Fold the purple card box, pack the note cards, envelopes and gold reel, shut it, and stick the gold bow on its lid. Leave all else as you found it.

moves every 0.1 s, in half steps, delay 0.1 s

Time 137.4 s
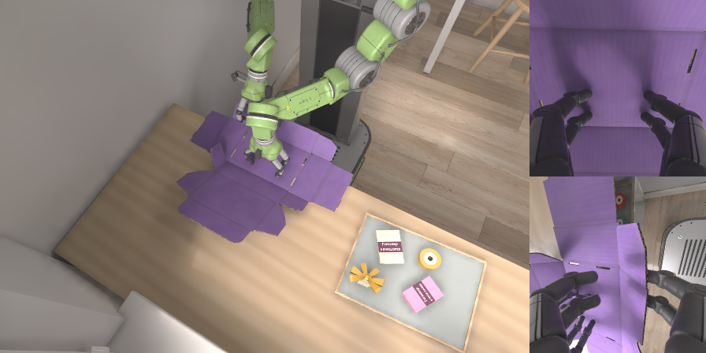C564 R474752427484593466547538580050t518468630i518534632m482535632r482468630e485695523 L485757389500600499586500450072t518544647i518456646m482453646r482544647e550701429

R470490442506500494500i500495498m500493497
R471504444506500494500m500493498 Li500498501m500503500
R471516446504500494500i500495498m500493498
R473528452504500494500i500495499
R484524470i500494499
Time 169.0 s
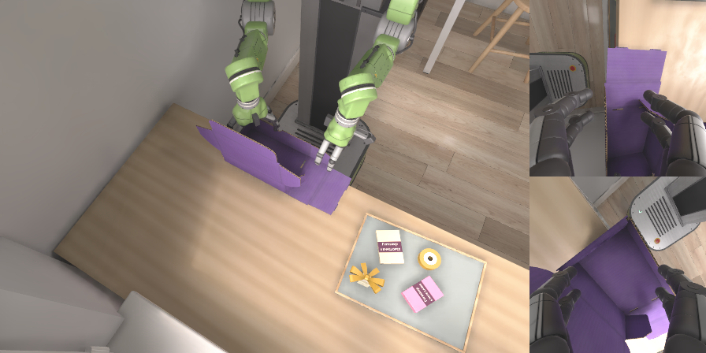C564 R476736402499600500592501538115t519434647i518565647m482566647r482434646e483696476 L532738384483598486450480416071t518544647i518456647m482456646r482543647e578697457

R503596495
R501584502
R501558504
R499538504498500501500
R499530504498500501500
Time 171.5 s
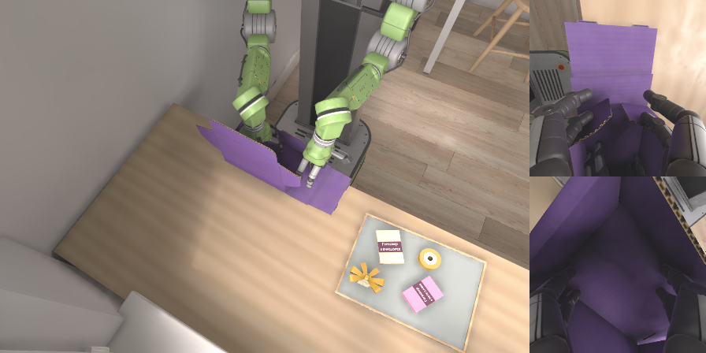C564 R478758399500600499595500530116t518434646i518566646m482566647r482434647e483703476 L516748376484598486447479418071t518544647i518456647m482455646r482543647e572701445

Rm500498500 L440500541r500501500
L451502542
Ri500498501 L465502514m500499500
L484502482
L527500468m500497499
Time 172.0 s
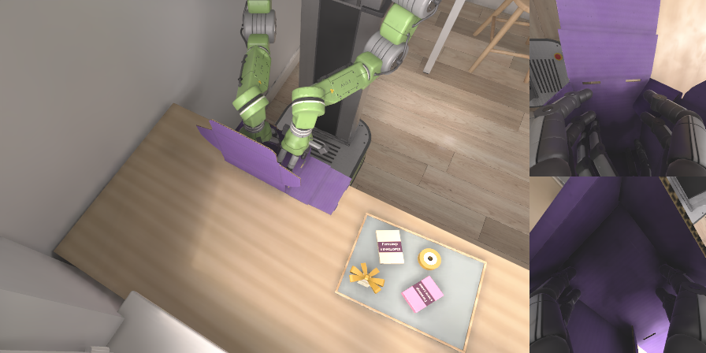C564 R478758399500600499595500530116t518434646i518566646m482566646r482434647e483703476 L503748383483598486447479418071t518544647i518456647m482458647r482543647e570700442

L568500465r500502500
Rt500500501m500499501 L587496463
Ri500498502 L587494463499498498500m500498500r500501500
L581496477493490498500m500499500
Rr500501500 L576500494484480497500m500501500r500499500
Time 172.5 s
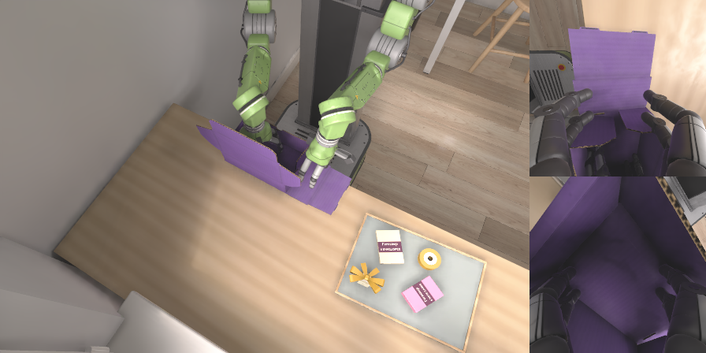C564 R478758399500600499595500530116t518434647i518566647m482565647r482434647e483703476 L522747374483597485448479417071t518544647i518456647m482455646r482545647e572700446

L569502504480474496500m500501500
L561506511478472497500
Ri500498501 L557512513475472496500
Rt500501500 L554524509475474496500
L535550492478480497500
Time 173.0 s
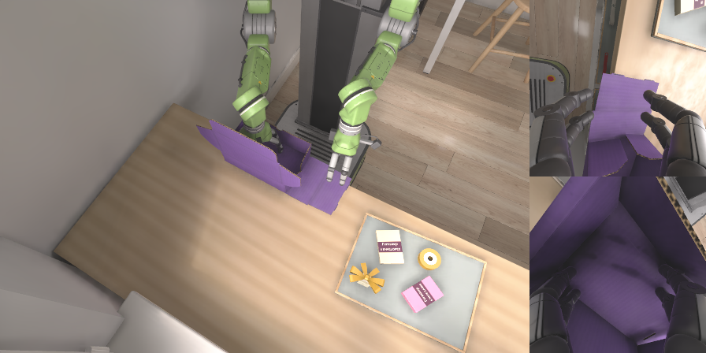C564 R478758399500600500595500530116t518434647i518566647m482565647r482434646e483703475 L540749376491593463468462413071t518544647i518456647m482456646r482544647e582698464

L515568476480488496500
Rt500501500 L493550460486496496500
Rm500500499r500502501 L478514454
L487468466497500497500
Ri500498500 L503434482497500497500
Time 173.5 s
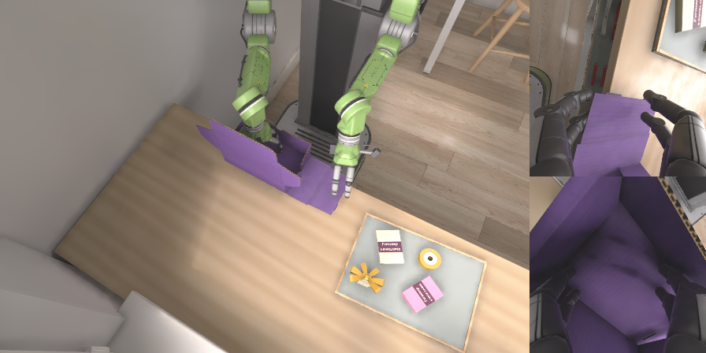C564 R478758399501600500595500530116t519434646i518566647m482565647r482434646e483703475 L541757368496588452474453416071t518544647i518456647m482456646r482544647e583700465

Rm500501500 L503418491502502499500
L494418494507504502500
L472428503512508511500
L452442514515512520500
R500528506m500501501r500502501 L435466520515514527500m500503500
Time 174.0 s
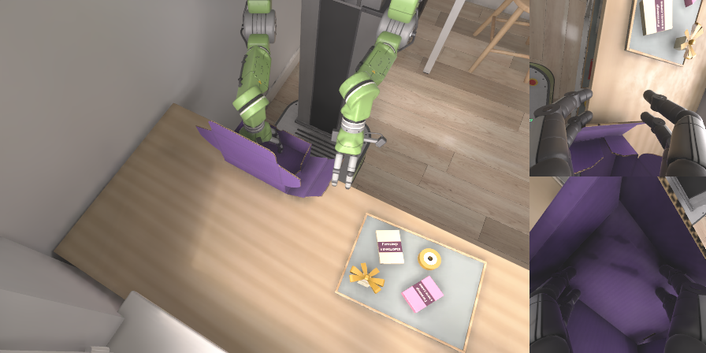C564 R478758399500600499595500530116t519434646i518566646m482565646r482434646e483703476 L540739368492589455472454415071t518544647i518456647m482454646r482544647e580698462

Ri500497502 L425486521516516528500
L429494520514516523500m500504501
L441494518510514516500m500504501
L450496515508512510500
Rr500502501 L458498512504510505500m500502500
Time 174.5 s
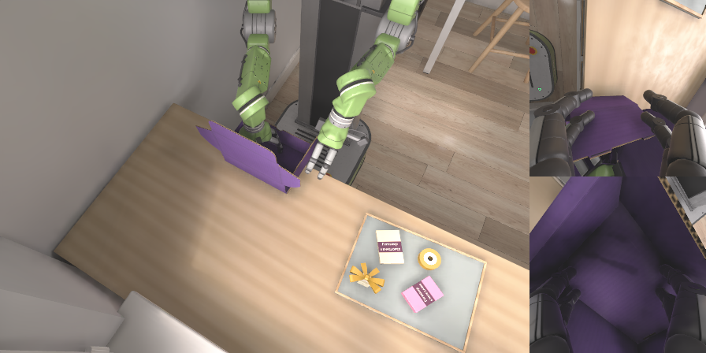C564 R478758399501600499595500530116t519434646i518566647m482565647r482434647e483703476 L521733375468589469468459415071t518544647i518456647m482457647r482544647e579698458

Rm500502500 L475498506501506504500
L490500501m500500499
hold
Ri500496502 Lm500499500
Rt499501501 L496502499m500498500
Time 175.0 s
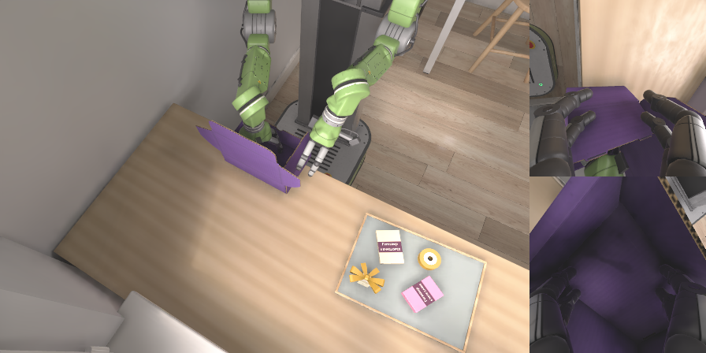C564 R478758399501600499595500530116t519434646i518567647m482565647r482434647e483703476 L516732377465589471466459415071t518544647i518456647m482458646r482544647e579698456

Ri500496501 L481502500499506503500
L465504501498514507500m500497500
Rr500503501 L456514500497514511500
Rm500501499 L459526497496510512500
L469538496489502506500
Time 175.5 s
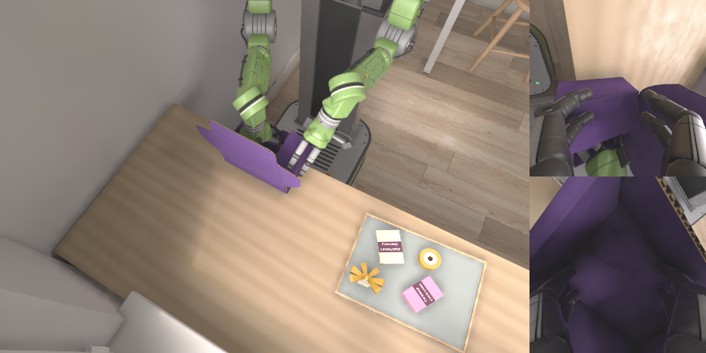C564 R478758399500600499595500530116t518433647i518566646m482566647r482433647e483703476 L510734377458586472461455420071t518544647i518456647m482456646r482544647e579699455

Rr500504501 L480544492483494499500
L490540495477488489500m500497501
Rt499502501m500499501 L495532497475484481500
Ri500496502 L499528496477484480500m500494502
Rt499502500 L501524496482486483500
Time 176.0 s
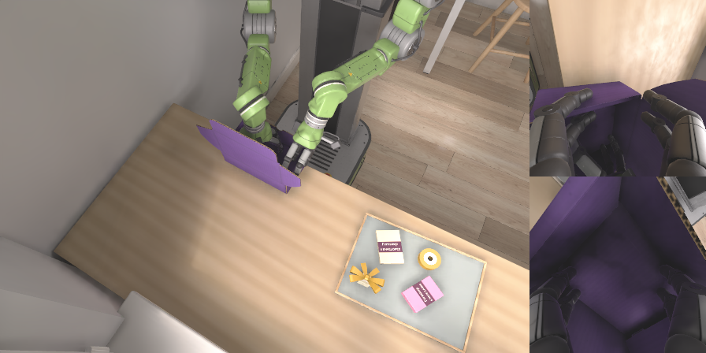C564 R478758399500600499595500530116t518434647i518566646m482567646r482434647e483703475 L506741376467583455463444426071t518544647i518456647m482459646r482544647e583700454

L501518496485490486500m500494501
Rm500498500 L503514497490494489500m500495500
L509512495488490483500i500499500
Ri500495502r500504501 L512508492485482475500
R500528506t500502501 L516508490482478472500
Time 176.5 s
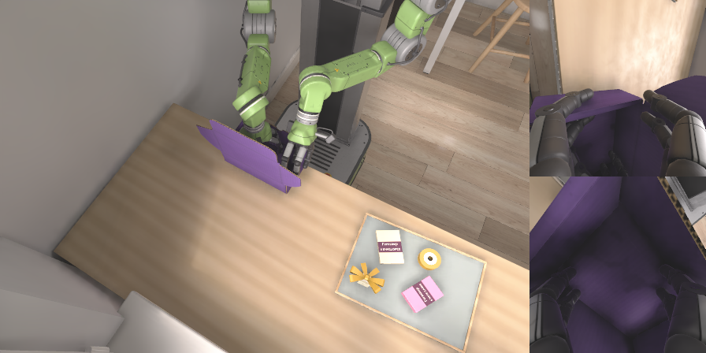C564 R478758399500600499595500530117t518434646i518567646m482566646r482434646e483703475 L506743376481580444462441429070t518544647i518458647m482457646r482544647e584701451

Rm500498501 L517504488482480472500m500494501
L515506489487486479500i500496499
L508506493495492491500i500496499m500495501
L509510497506496504500
Ri500494503 L511516501515498512500m500497501
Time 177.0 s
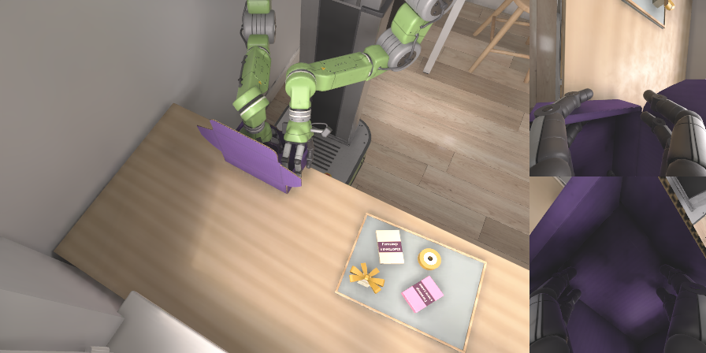C564 R478758399500600499595500530117t518434647i518567646m482567646r482434646e483703475 L508742375495578437462440429070t518544647i518457646m482455646r482544647e580702446

Ri500493503m500497501r500503501 L507520502523498505500
L503520501529500492500i500497500
L501520502532502487500m500499500
L503522503531504485500m500501500
L502524499521504489500m500503499r500493501
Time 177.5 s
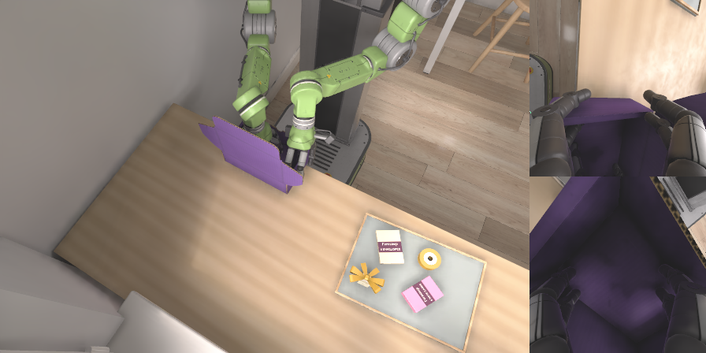C564 R478758399501600500595500530117t518434647i518566647m482566647r482434646e483703475 L509746377494590457462458417074t518544647i518454646m482452647r482552645e577701446

Rm500498500 L501524497512502492500i500501500m500504499r500489502
Ri500494502 Li500502501r500486503
Rt500503501 Li500502500r500484503
Ri500494501 Lr500482503
Lr500480503
Rt500504501m500500501r500505502 Lr500479503
Rm500500501 Lr500477502
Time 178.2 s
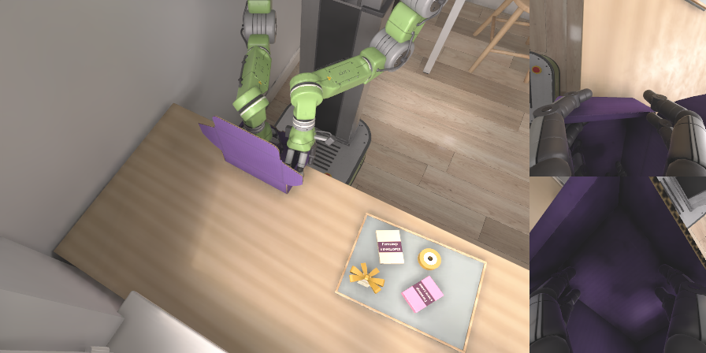C564 R478758399500600499595500530117t518433647i518566647m482565647r482433646e483703475 L510745377494591460461461417072t518543647i518456646m482456646r482553645e575701445

Rm500501500 L501520497510502492500r500476502
Rt501504501 L497488497511508503500r500475501
L495450497512514511500r500474500
L499424492511512513500r500482499e491496497
Ri500492502 L511422484513502513500r500507500e482494491
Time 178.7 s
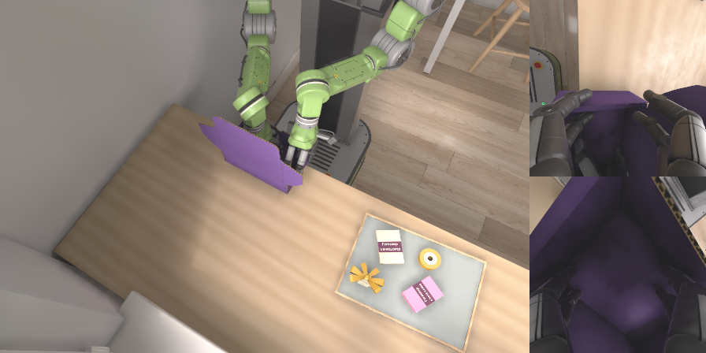C564 R478758399500600499595500530117t518435647i518567646m482566646r482435647e483703476 L509738377486592465459462417072t518544647i518456646m482456646r482529647e575700446

Re501504508 L532444468513486508500r500515500e478486486
L549468452514472504500r500515500
L556480447515468501500
Ri500491502r500503501 L558480447515466501500
R503528501t500502500 L558482447515466499500r500502500
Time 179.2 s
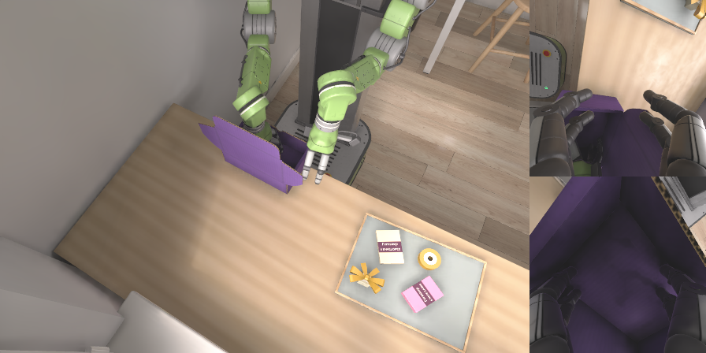C564 R478758399500600499595500530116t518435647i518567646m482566646r482435647e483703476 L520726367485595474478471407072t518544647i518456646m482456646r482542647e570697442

R508528493 L558482447513466500500
R516528478 L558480447513466502500
R523528463500498500500i500491503 L557482445513466502500
R530528450i500492503m500499501 L552486449511470503500
R535528442501496502500t500504501r500506501 L542490461508478504500
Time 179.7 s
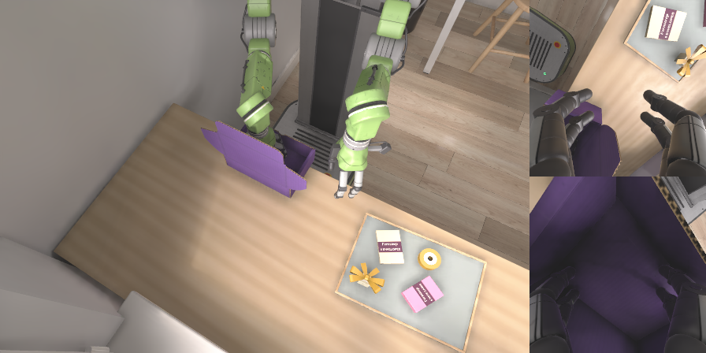C564 R481758393501600499595500530116t519433646i518565646m482566646r482432646e483702471 L536720354490598482510483402072t518544647i518456646m482456646r482544647e566691431

R539528439r500507502 L521494476503488501500
R540528438500496500500 L505500490500496500500
R539528439r500507502
R536528444501496502500t499505502r500508502
R532528449 L499502496
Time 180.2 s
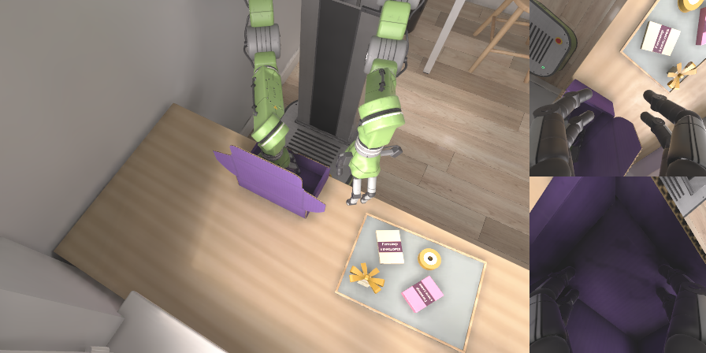C564 R491758376501600500595499532116t519433646i518565647m482566647r482432646e486697453 L540719350489598483518485403072t518544647i518456646m482456646r482544647e565689427

R527528459r500509502
R520528472498498501500m500498500
R514528485
R507528496
R503520501i500493503m500498501
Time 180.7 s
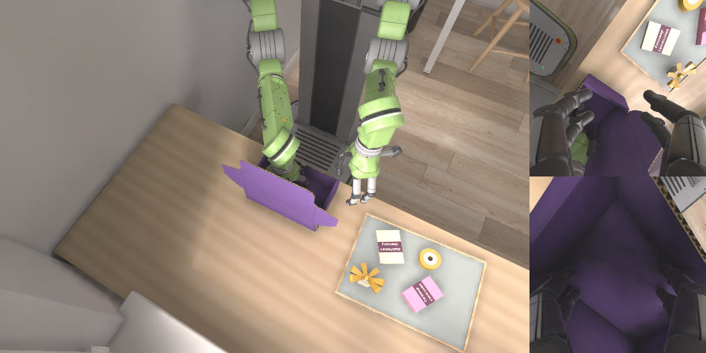C564 R497758366500600500594500533116t519433647i518566647m482566646r482434646e489691443 L540719350490598483518485403072t518544647i518456646m482456646r482544647e565689427

R499478504t499505502
R499428504t499505501r500507502
R497388503498498501500t500499500i500501500m500501500r500499501
R490384514498496501500t501497499i500505498r500495499
R460412537497488503500t501496499i500506498r500495499
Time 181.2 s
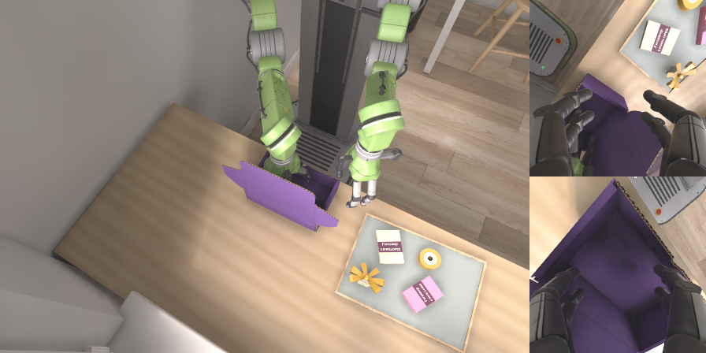C564 R497745366500600500594500534106t518438648i518560649m482565647r482440648e489690443 L540719349489598484518486403072t518544647i518456646m482456646r482544647e566689427

R427446558494480506500i500504498
R409470568494476508500r500498499 L499500503
R403480570495474510500
R402484573493474511500
R405484574492474509500
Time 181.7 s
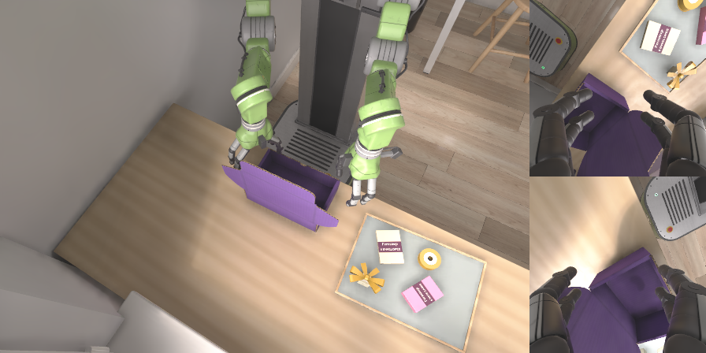C564 R475729382495600492586509551115t519434647i518566647m482566647r482435647e483692458 L540719349489598484518486403072t518544647i518456646m482456646r482544647e566689427

R405482574494474508500
R405482574493474511500
R405482574493474511500
R405482574493474511500
R404482572493474511500
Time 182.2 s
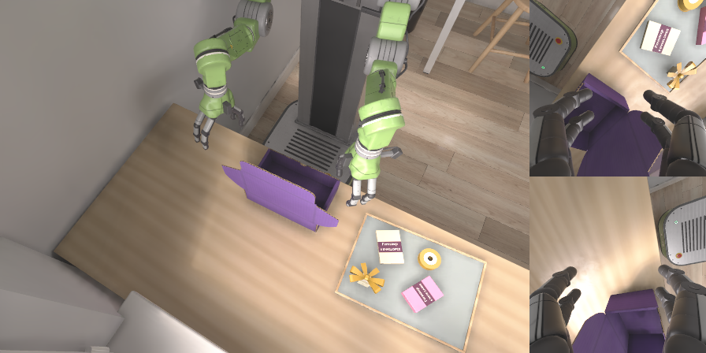C564 R450724401491598482570519569116t519434647i518566647m482566647r482434647e479695477 L540719349489598484518486403072t518544647i518456646m482456646r482544647e566689427

R405482574493474511500
R405482574493474511500
R410482570493476511500
R437488551496484508500
R467494528499492504500
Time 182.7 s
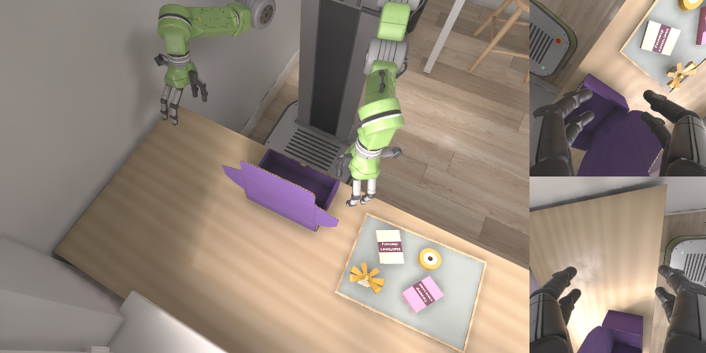C564 R425720419488595472551530581116t519434647i518566647m482566647r482434647e480695487 L540719349489598484518486403072t518544647i518456646m482456646r482544647e566689427

R487496511499496503500
hold
R501498502501500502500
hold
hold
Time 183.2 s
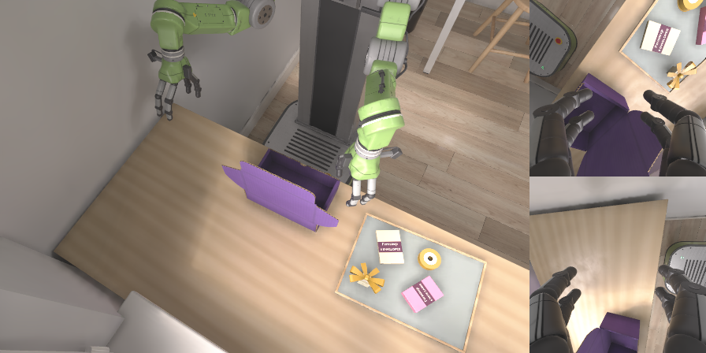C564 R422719421488595471548531582116t519434647i518566647m482566647r482434647e480694487 L540719349490598484518486403072t518544647i518456646m482456646r482544647e566689427

hold
R501500502
R501500504 L501500504
R502498506 L502498506
hold
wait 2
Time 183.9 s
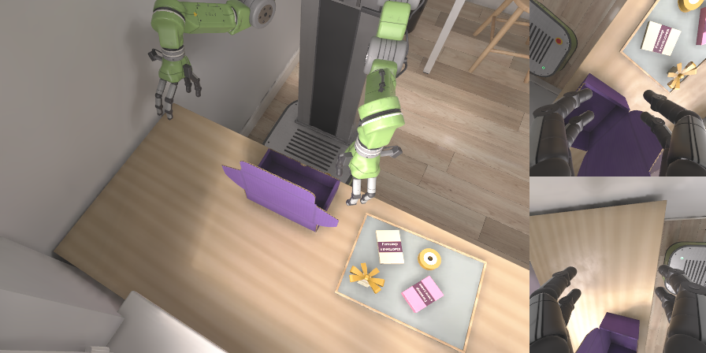C564 R422719422487595471548531582116t519434647i518566647m482566647r482434647e480694487 L540719350489598484518486403072t518544647i518456646m482456646r482544647e566689428

hold
R501500502 Lt500504501i500497501m500497501r500503500
Lt500512502i500488502m500488502r500512501
Lt500521501i500478501m500478501r500522501
Lt500523499i500475499m500475499r500525499
Lt500515499i500482498m500482498r500518498
Lt500509499
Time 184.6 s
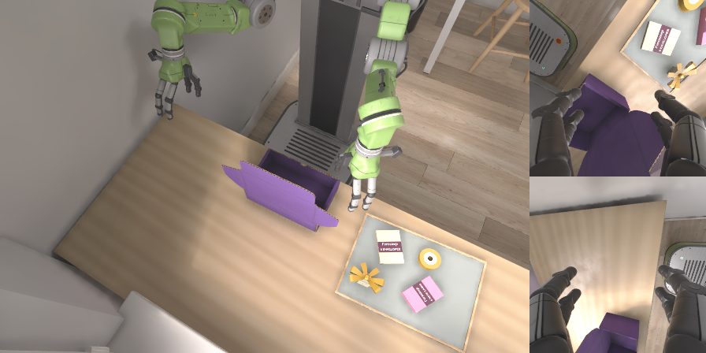C564 R422719422488595471548531582116t519434647i518566647m482566647r482434647e480694487 L540719350490598484518486403106t518561649i518439648m482439648r482560648e566689428

Lt500506499
Lt500503499
Lt500500499r500501500
Lt500499500 B500505500
B500516501
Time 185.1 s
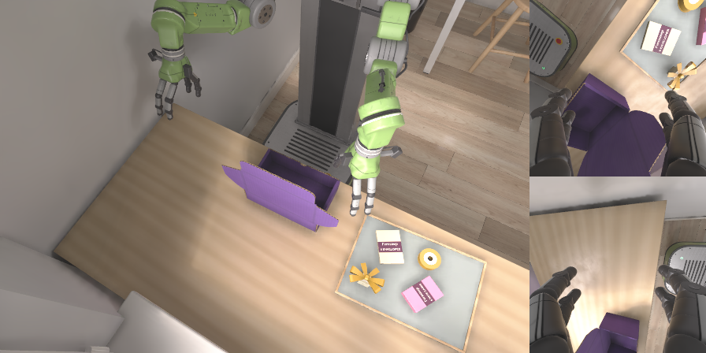C564 R422719422488595472548531582116t519434647i518566647m482566647r482434647e480694487 L540719350490598484518486403126t518575647i518426647m482426647r482574646e566689428

B501529502
B501540503
B501549503
B501554503
B501556503
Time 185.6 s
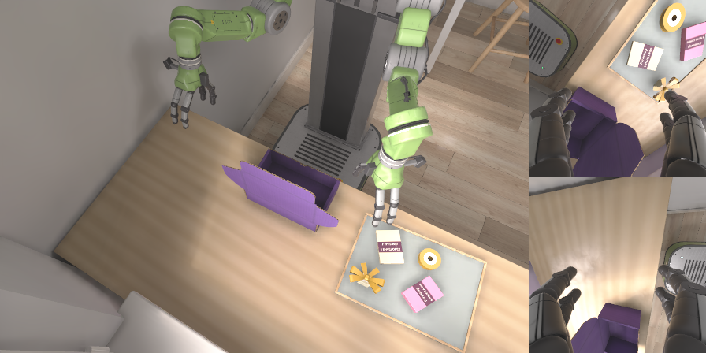C564 R437719412488595471547531582116t519434647i518566647m482566647r482434647e494694478 L556719341490598484518486403126t518574647i518426647m482426647r482574646e581689419

B501553503
B501547503
B501539503
B500528502
B500515501
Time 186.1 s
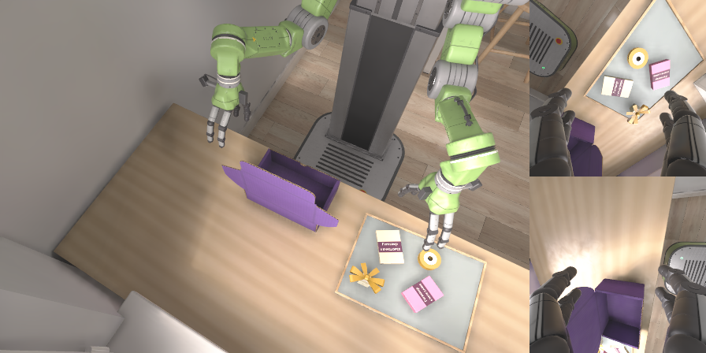C564 R460719398488595471547531583116t519434647i518566647m482566647r482434647e518694463 L580719328489598484519486403126t518574647i518426647m482426647r482574646e604689406

hold
hold
hold
hold
hold
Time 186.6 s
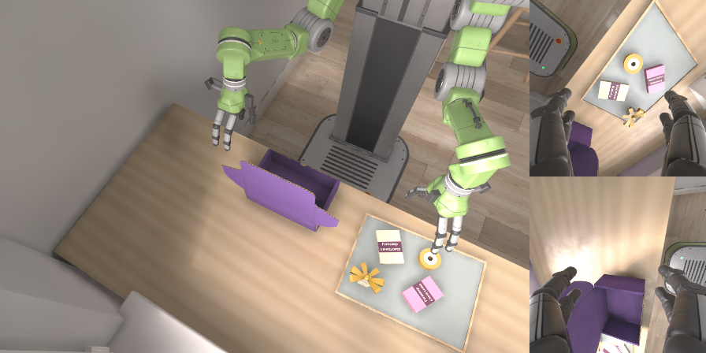C564 R464719395488595471547531583116t519434647i518566647m482566647r482434647e521694461 L584719326490598483519485403126t518574647i518426647m482426647r482574646e608689404

hold
hold
hold
hold
R498500501t500504500i500497500m500499500r500503500 L498508482502496499500t500497500i500503500m500503500r500497500
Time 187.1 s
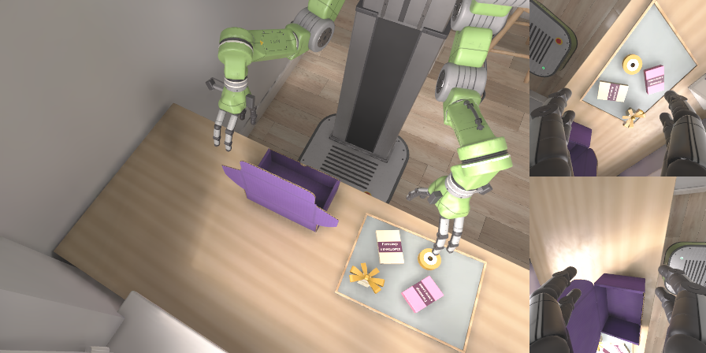C564 R465719395488595471546531583116t519434647i518566647m482566647r482434647e521694461 L585719325490598484520486403126t518574647i518426647m482426647r482574646e608689404

R498500501t500509500i500492500m500493500r500509500 L501518460506490498500t500491500i500509500m500509500r500491500
Rt500512500i500488500m500489500r500512500 L502522451508488497500t500488500i500512500m500512500r500488500
Ri500488500m500490500r500512500 L502524451505488496500t500490500i500511500m500511500r500489500
Rt500505500i500488500m500490500r500512500 L501522451505488496500t500493500i500511500m500511500r500489500
Rt500504499i500488497m500490499r500512497 L501520453506488498500t500494500i500511500m500511500r500489500
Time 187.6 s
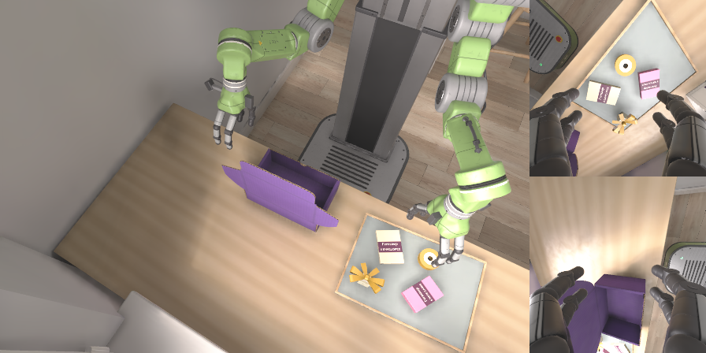C564 R464719395488595471546531583092t519446647i518554647m482556647r482446647e521694461 L584724315493599488527490404107t518562647i518439647m482439647r482562647e606688393

Rt500505499i500488493m500490498r500512492 L501520453506488498500t500495500i500510500m500509500r500490500
R501500502t500507500i500487487m500489493r500513487 L501522453505488496500t500494500i500504500m500504500r500496500
Rt500508497i500488487m500487487r500512487 L499522454503488497500t500493500i500503500m500503500r500497500
Rt500509494i500489491m500488486r500511492 L499522454503488497500t500497500i500511500m500511500r500489500
Rt500509491i500495497m500489491r500503497 L501522451505488496500t500502500i500501500m500501500r500499500
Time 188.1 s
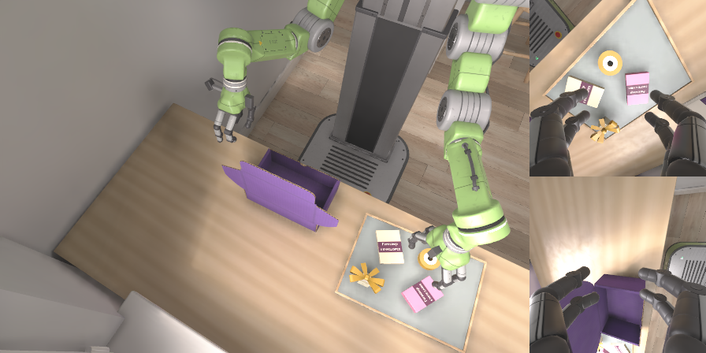C564 R464720395488595471546531583062t519455646i518533634m482538640r482467634e521694461 L584731302497600494537496407086t518552647i518450647m482450647r482550647e603685379

Rt500510488i500497499m500495496r500503499 L501522451506488498500t500498500
Rt500511490i500497500r500503500 L501522451504488499500
Rt500508494m500497500 L500520456503490497500
Rt500504500i500499500m500499500r500501500 L500510475501494497500
Rt500499502i500492497m500491497r500508497
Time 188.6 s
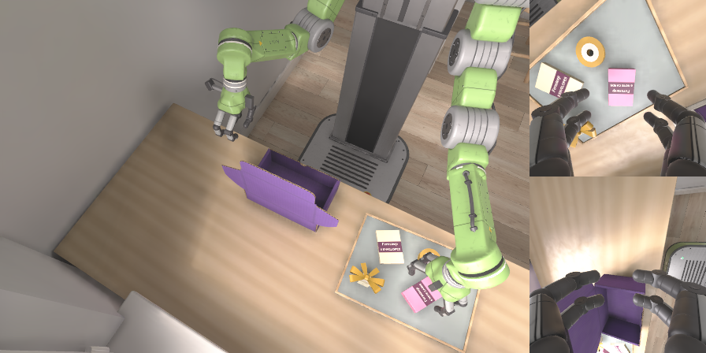C564 R464719395488595471546531583038t519472631i518526631m482528631r482474631e521694461 L584737289500600501547501412082t518549647i518451647m482451647r482549647e600679364

Rt500502500i500499500m500498500r500501500
Rt500503498
Rr500497501 L501498502
hold
L501514502t500495500i500504500m500504500r500495500
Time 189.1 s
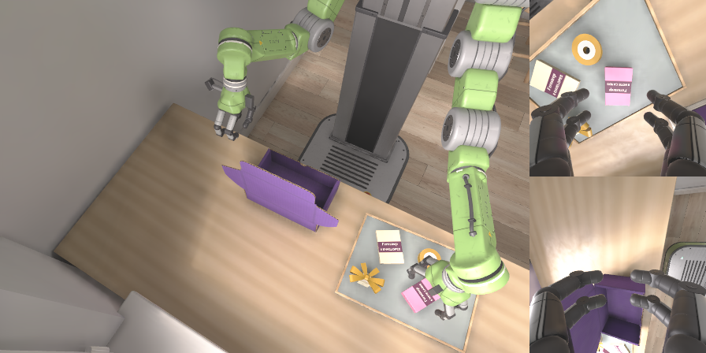C564 R464719395488595471546531583033t519475631i518524631m482524631r482476631e521694461 L584737288500600500548500412082t518549647i518451647m482451647r482549647e600678363

L502538506
L504554507i500504500m500504500
R501498502 L504558505i500505500m500505500r500495500
L501550504i500505500m500505500r500495500
L501540504t500498500i500505500m500505500r500495500
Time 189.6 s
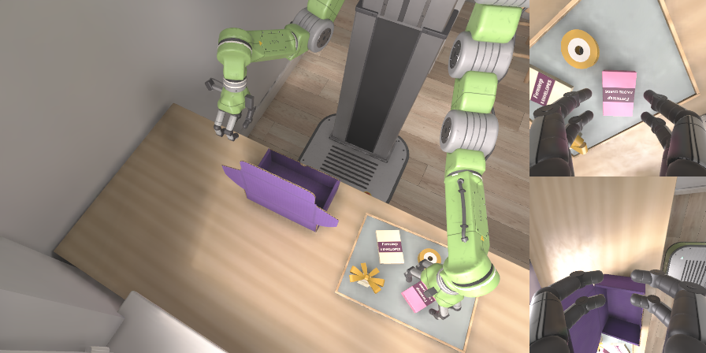C564 R464719395488595471546531583033t519475630i518525631m482525631r482475631e521694461 L585748288500600500548500412072t518544647i518456647m482456647r482544647e600682364

L499528503t500496500i500505500m500505500r500495500
L499518503t500496500i500505500m500505500r500495500
L501510502t500495500i500505500m500505500r500495500
Lt500495500i500505500m500505500r500495500
Lt500495500i500505500m500505500r500495500
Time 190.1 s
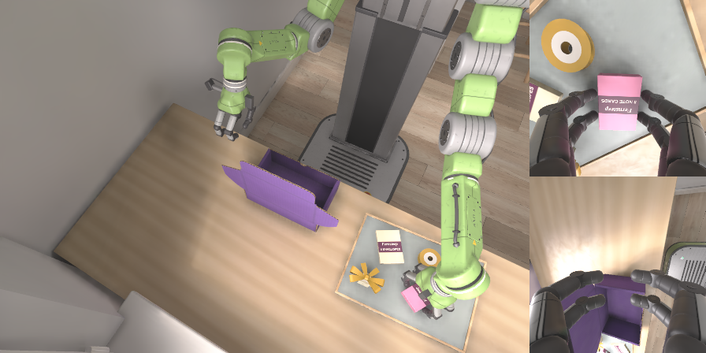C564 R464719395488595471546531583033t519475630i518525631m482525631r482475631e521694461 L585756289500600500548500412062t518540647i518463647m482462647r482537647e600683363

Lt500495500i500501500m500500499r500500499
Lt500497499i500504499m500504499r500496499
Lt500492498i500513497m500513497r500487497
Lt500487497i500521495m500521496r500480496
Lt500485497i500522495m500522495r500478495
